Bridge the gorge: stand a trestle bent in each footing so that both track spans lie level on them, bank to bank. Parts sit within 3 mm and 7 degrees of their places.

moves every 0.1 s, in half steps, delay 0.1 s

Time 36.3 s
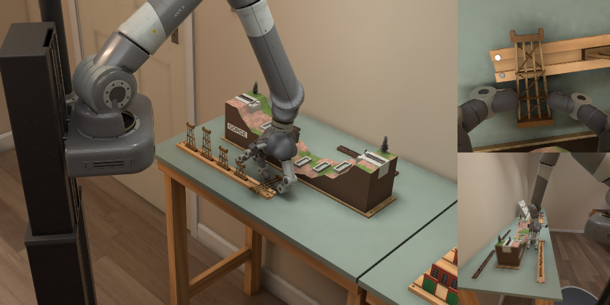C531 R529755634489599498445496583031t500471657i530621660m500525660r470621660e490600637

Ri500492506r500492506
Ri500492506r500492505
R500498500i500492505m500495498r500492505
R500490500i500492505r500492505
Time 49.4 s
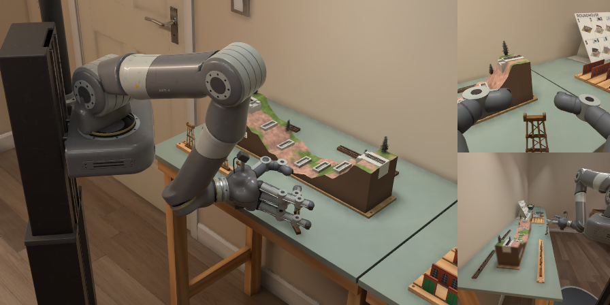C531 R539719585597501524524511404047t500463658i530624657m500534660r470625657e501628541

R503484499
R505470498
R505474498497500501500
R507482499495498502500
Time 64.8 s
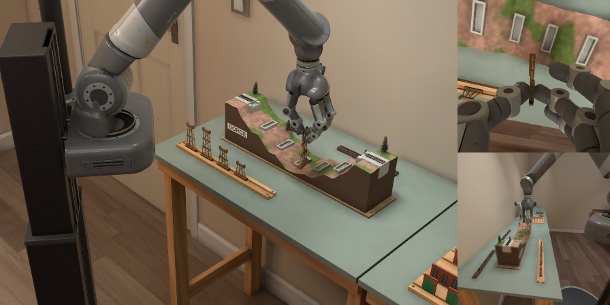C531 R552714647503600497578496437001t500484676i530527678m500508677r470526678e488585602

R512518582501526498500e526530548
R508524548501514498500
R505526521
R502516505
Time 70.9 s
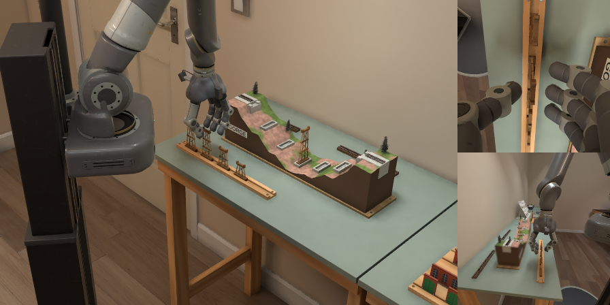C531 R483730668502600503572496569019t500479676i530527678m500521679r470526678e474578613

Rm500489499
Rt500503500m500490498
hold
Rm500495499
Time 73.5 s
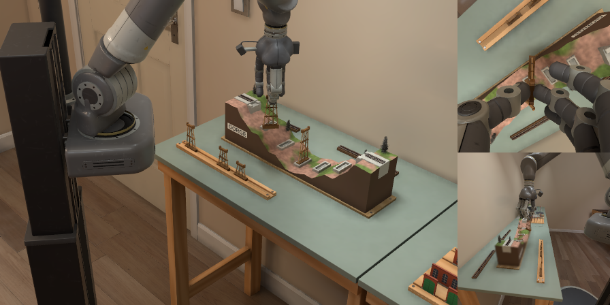C531 R533695655499600503480497598001t500484676i530527678m500509677r470526678e482582582

R590492477499448497500
R589502479499448497500e552546485
R584518480498450499500
R580536480498456499500
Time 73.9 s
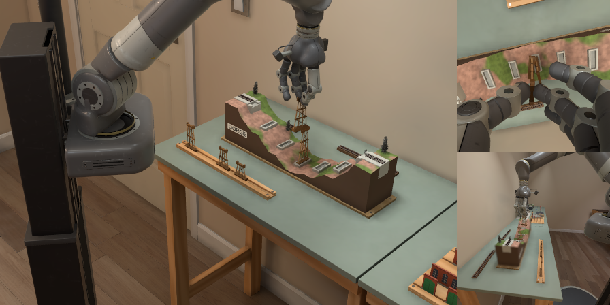C531 R553696650498600502444497583001t500484676i530527678m500509677r470526678e494592579

R565556486499468497500
R547572489501482498500
R529578493501492498500
R515574497
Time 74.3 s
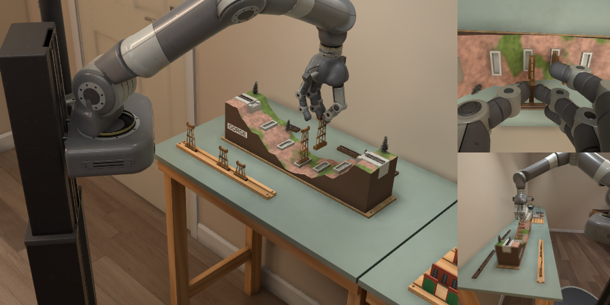C531 R564711647497600502431497572001t500484676i530527678m500509677r470526678e504604579

R505560498e522530498
R500538500e514520496
R498518499
hold
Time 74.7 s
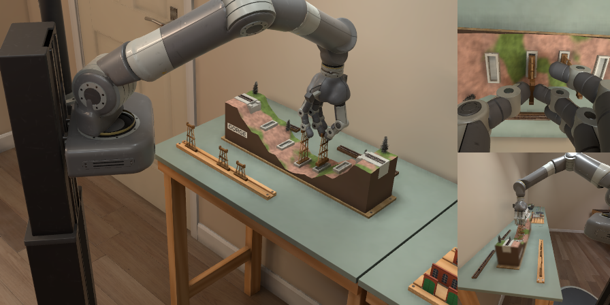C531 R565721647498600502431497572001t500484676i530527678m500509677r470526678e507608579

hold
hold
R502502501
R501504503
R499506502499500502500
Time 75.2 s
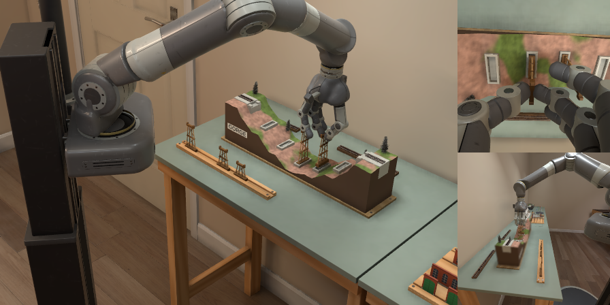C531 R565721647498600502431498572001t500484676i530527678m500509677r470526678e508609579

R500506500
R500508500
R498510499
R498510499
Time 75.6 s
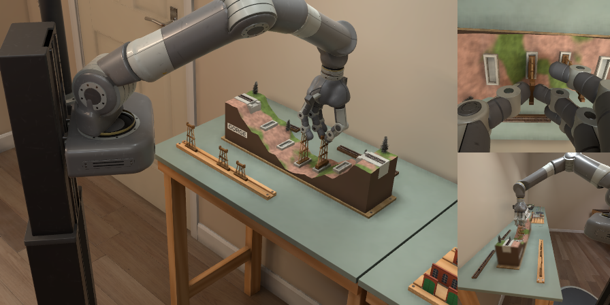C531 R565722647498600501431497572001t500484676i530527678m500509677r470526678e508610580

R500508500
hold
R500502500
hold
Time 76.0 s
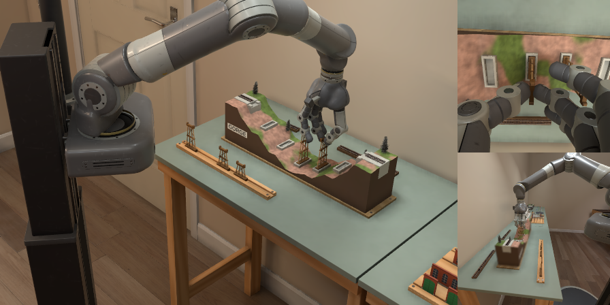C531 R565724647498600501431497572001t500484676i530527678m500509677r470526678e509610580

hold
R500500500t500487500m500508500
Rt500488498m500507499
Rt500490496m500507499
Rt500488499m500509500
Rt500494501m500511501
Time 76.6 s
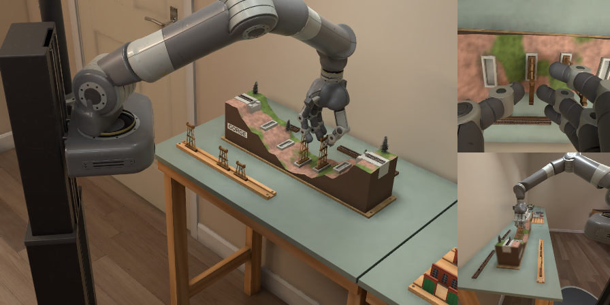C531 R565724647498600501431497572017t500474674i530527678m500515676r470526678e509610580

Rt500497502m500510502
Rt500501501
hold
hold
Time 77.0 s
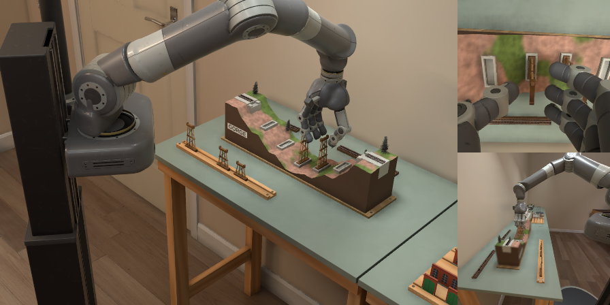C531 R565724647498600501431497572032t500470675i530527678m500525678r470526678e509610580

R495478502
R484456505
R455458516500508500500
R426472526500516500500
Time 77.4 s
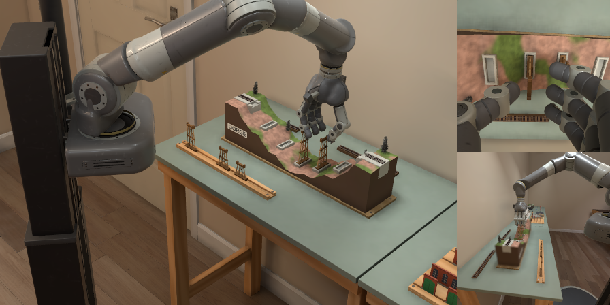C531 R562718648498600502432497573032t500471675i530527678m500526678r470526678e505605580

R415486531500528500500e469460503
R412496531500542500500e471464507
R410502530500548500500e472466514
R409504532502550501500
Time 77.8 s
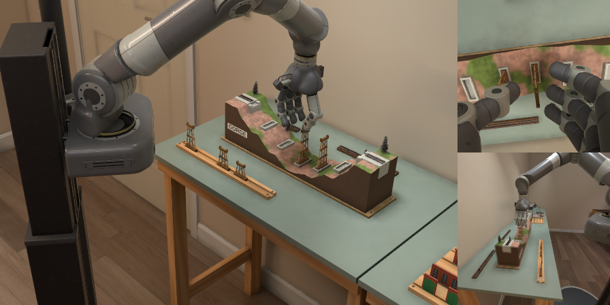C531 R543716655499600502453498588032t500471675i530527678m500526678r470526678e498596582

R409506532502552501500
R409508532501552503500
R412508531501552503500
R412508531502552501500
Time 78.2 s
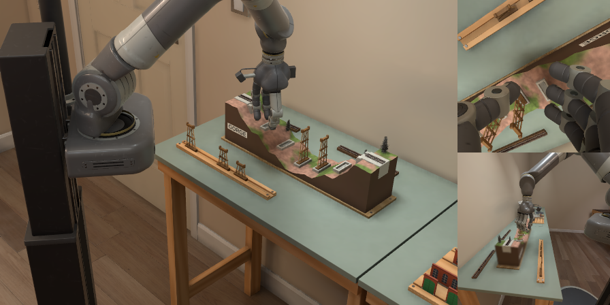C531 R523717663500600503490497599032t500471675i530527678m500526678r470526678e491588589

R410508530500552500500
R409508532500552500500e471476541
R411508533502552501500e471478541
R412508531502552501500e465478547
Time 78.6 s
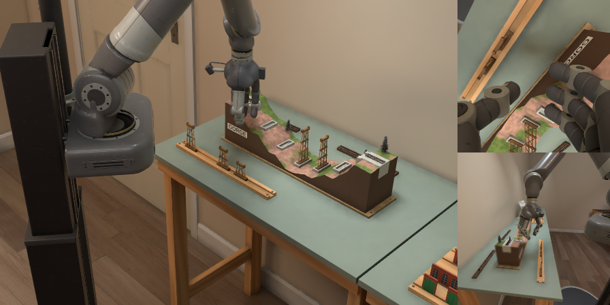C531 R505719669502600502525497597032t500471675i530527678m500526678r470526678e485583597

R410508530502552501500e465480551
R410512530502550501500e467486552
R412520531500542500500
R417526530500530500500
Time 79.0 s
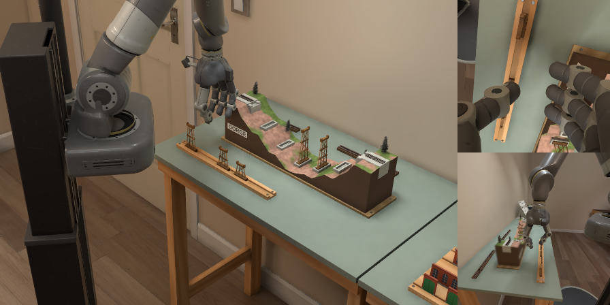C531 R483722677503600502564496577032t500471675i530527678m500526678r470526678e475578612

R436536524502516501500
R457544515501506503500
R478540506
R495530502
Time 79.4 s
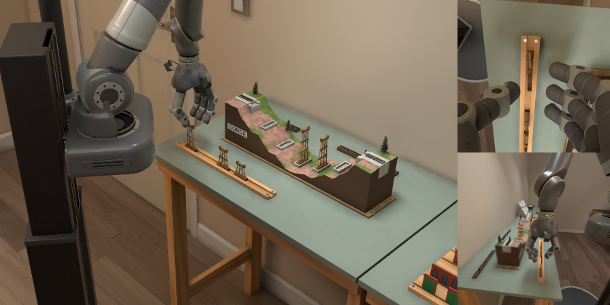C531 R470730681502600502572497569032t500471675i530527678m500526678r470526678e476582623

R498516499
hold
hold
hold
